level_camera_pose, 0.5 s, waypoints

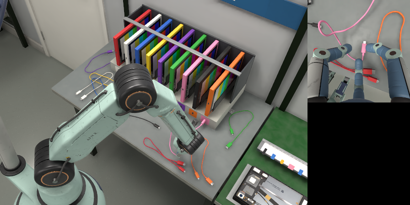R 115 1146 670, -2 89 46, 57 39 -72, 33, tips 0 -24 146, 22 12 147, -21 12 147. Base. Camera 1205, -1 79 62, 100 1 0
R529787418498589546557539428033t500500500i500500500m500500500 B500500500

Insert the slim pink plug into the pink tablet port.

R530787419493597524590516459033i500500499
